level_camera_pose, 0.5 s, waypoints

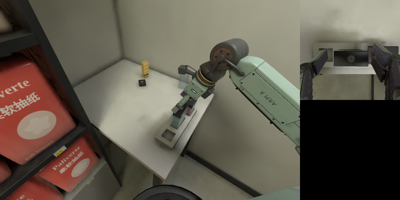R 122 385 378, -31 93 22, 59 1 81, 85. Base. Head 18 45. Camera 532, 0 70 71, 100 0 0
R530596344469593522559501581085 B500500500 E500500

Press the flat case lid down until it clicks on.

R529596345469593522559501581045
